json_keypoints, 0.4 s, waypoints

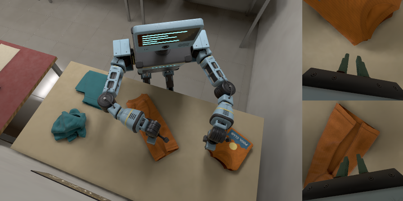R 583 -118 93, 0 1 -100, 90 -43 0, 25. L 661 206 83, 0 -2 -100, 91 -42 1, 23. Base. Camera 891 -145 1239, -45 3 -89, 13 99 -3
{"right": {"points": [582.4, -119.7, 212.5, 562.6, -108.3, 92.6, 602.9, -127.6, 92.4]}, "left": {"points": [660.8, 208.4, 202.8, 680.0, 197.0, 83.0, 641.2, 215.0, 82.7]}, "base": [0.0, 0.0, 0.000]}

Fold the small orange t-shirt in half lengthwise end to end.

{"right": {"points": [624.4, -126.4, 198.5, 599.3, -115.0, 79.2, 647.8, -119.0, 78.6]}, "left": {"points": [643.4, 125.7, 193.6, 668.2, 114.1, 74.3, 620.5, 117.4, 73.7]}, "base": [-0.1, 0.2, 0.000]}
